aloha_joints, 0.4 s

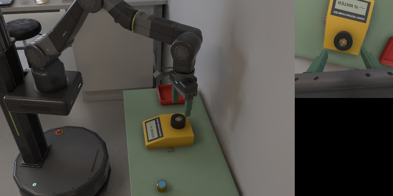R joints 19 53 44 -3 82 131, 671 -294 972, 1 -5 -100, -50 86 -5, 75. Torso joints 405. Camera 642 -1080 1648, -9 77 -63, 99 11 0
[0.337, 0.923, 0.763, -0.047, 1.426, 2.283, 0.68, 0.405]

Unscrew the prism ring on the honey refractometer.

[0.359, 0.972, 0.713, -0.002, 1.458, 2.441, 0.68, 0.405]
